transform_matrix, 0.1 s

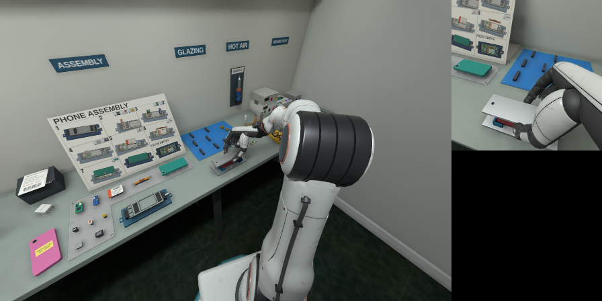R 569 -56 58, -16 48 -86, 95 31 0, 28, tips 21 33 176, 21 99 178, 9 64 89, -14 61 79, -31 60 73. Camera 22 131 581, 73 -22 -65, -29 -96 0
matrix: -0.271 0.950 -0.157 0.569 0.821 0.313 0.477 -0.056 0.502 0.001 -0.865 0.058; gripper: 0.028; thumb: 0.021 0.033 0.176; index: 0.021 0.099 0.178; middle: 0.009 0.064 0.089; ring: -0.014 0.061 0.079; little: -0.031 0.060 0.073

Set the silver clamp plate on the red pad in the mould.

matrix: -0.271 0.950 -0.157 0.569 0.821 0.314 0.477 -0.056 0.502 0.001 -0.865 0.054; gripper: 0.012; thumb: 0.022 0.047 0.173; index: 0.023 0.085 0.175; ring: -0.015 0.062 0.079
